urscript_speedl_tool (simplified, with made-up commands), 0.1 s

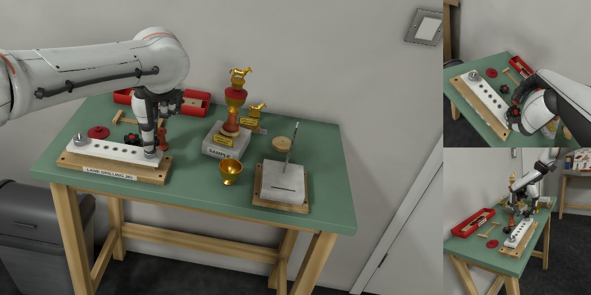R -108 553 716, 0 100 0, -13 0 99, 46, tips 19 28 177, 34 94 178, 9 95 177, -14 61 80, -31 60 73. Camera 1513, 7 62 78, 99 -11 0

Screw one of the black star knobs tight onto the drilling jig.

speedl(in_tool([0.040, 0.079, -0.002, 0.02, 0.00, -0.06]), a=5)
rq_move(161)
set_thumb([0.000, 0.000, 0.000])
set_index([0.000, 0.000, 0.000])
set_middle([0.000, 0.000, 0.000])
set_ring([0.000, -0.023, 0.064])
set_little([-0.001, -0.022, 0.014])
